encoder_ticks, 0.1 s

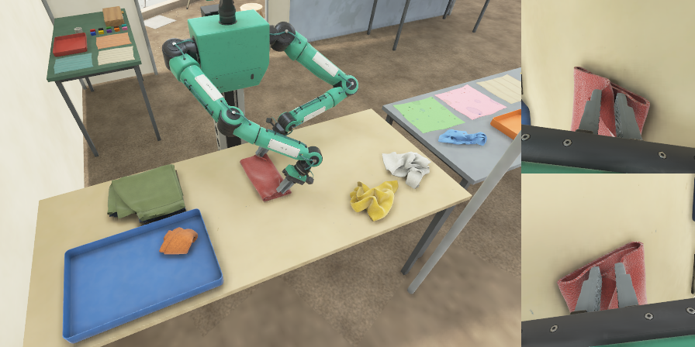R joints 67 -16 -101 40 59 -107 60, 612 31 816, -1 -67 -74, 0 -74 67, 18. L joints 41 46 -85 123 57 -42 -107, 353 27 818, -1 -67 -74, -1 74 -67, 18. Torso joints 690. Base. Camera 1454 -362 1870, -66 23 -72, 35 94 -2
2813,1865,894,2498,2714,826,2735,18,2520,2567,1076,3447,2696,1568,830,18,690,0,0,2048

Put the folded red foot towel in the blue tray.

2814,1863,901,2501,2715,832,2739,18,2524,2575,1075,3451,2697,1561,829,18,690,0,0,2048
